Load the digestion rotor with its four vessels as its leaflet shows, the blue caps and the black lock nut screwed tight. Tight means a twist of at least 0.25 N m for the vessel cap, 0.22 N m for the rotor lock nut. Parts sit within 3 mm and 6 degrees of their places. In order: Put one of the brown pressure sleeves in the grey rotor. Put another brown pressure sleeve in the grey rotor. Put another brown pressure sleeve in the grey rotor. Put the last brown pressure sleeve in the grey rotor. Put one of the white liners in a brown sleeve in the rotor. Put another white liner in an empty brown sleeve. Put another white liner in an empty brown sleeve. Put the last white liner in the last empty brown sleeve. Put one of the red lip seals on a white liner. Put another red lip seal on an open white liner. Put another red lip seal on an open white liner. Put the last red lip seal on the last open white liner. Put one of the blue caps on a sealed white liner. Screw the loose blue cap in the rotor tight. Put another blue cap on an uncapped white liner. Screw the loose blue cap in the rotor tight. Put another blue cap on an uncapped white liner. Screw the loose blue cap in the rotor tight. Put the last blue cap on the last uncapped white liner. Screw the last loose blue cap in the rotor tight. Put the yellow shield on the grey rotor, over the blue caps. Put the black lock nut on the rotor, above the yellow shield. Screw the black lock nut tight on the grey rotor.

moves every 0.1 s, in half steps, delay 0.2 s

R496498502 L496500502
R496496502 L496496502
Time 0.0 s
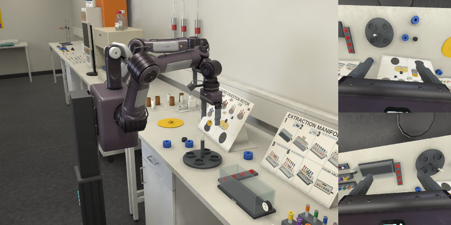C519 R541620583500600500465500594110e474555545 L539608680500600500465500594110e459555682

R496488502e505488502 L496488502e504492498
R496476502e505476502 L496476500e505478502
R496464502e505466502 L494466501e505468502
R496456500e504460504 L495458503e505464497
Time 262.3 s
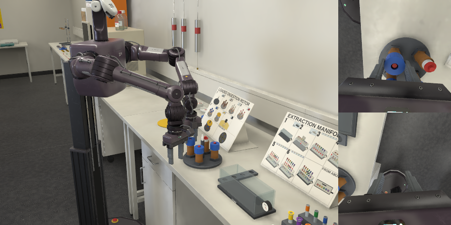C519 R503661572500600500433500426053e435559569 L524676655500600500590500543047e508573720

L499502503500580500500e496482484
L497502504500602500500
L496502502500612500500e495472478
L496502502500614500500
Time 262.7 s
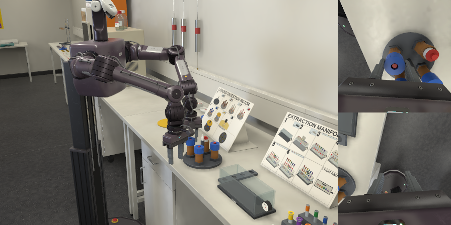C519 R503661572500600500433500426053e435559569 L524676655500600500600500491047e508569718

L497502504500614500500e493484481
L497502504500614500500e497494490
L497502504500614500500e500500496
L497502504500614500500e499500494
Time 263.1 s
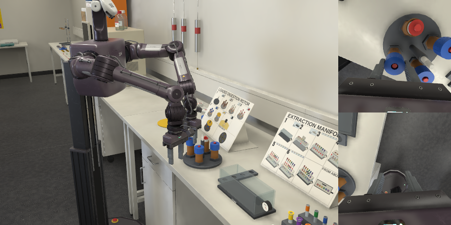C519 R503661572500600500433500426053e436559569 L524676655500600500558500419047e507564716

L497502504500614500500e500502496
L497502504500614500500e500506496
L497502504500612500500e501510497
L497502504500612500500e500504496
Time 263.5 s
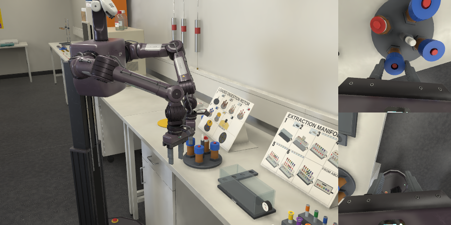C519 R503661572500600500433500426053e436559569 L524676656500600500476500403047e507564716

L497502504500614500500e499502494
L497502504500614500500e500504496
R499496503 L497502504500614500500e501506497
L497502504500614500500e500506496
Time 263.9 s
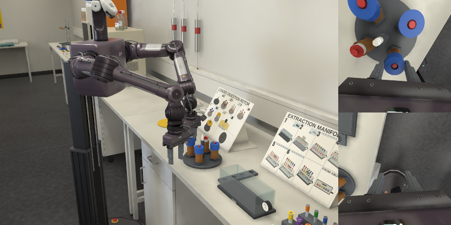C519 R503661572500600500433500426053e435559569 L524676656500600500411500454047e507564716

L497502504500614500500e500506496
L497502504500612500500e500506496
L499502503500614500500e498504492
L499502503500610500500
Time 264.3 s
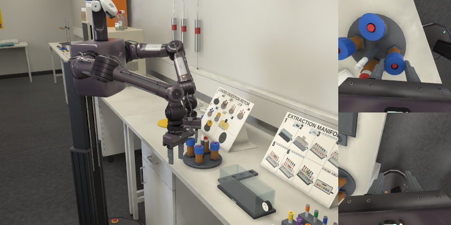C519 R503661572500600500433500426053e435559569 L524677656500600500407500537047e507564716

L499502503500590500500
L497502504500566500500
L497500504500536500500
hold
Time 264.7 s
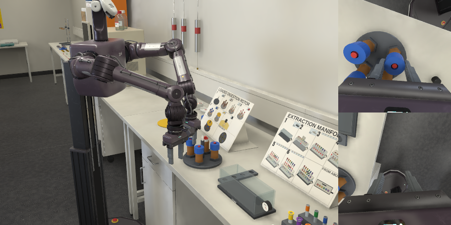C519 R503661572500600500433500426053e435559569 L524677656500600500450500587047e506561713

hold
hold
L497500504500500500514
L497502504500500500510
hold
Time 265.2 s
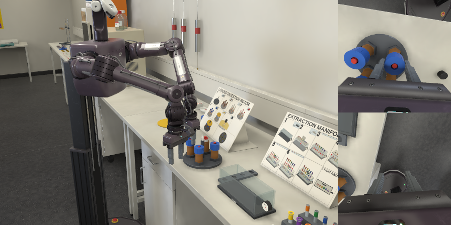C519 R503661572500600500433500426053e435559569 L524677656500600500455500589047e506560713

L499500503
L501496502500496500500
L499496503500476500500
L497498504499450498500
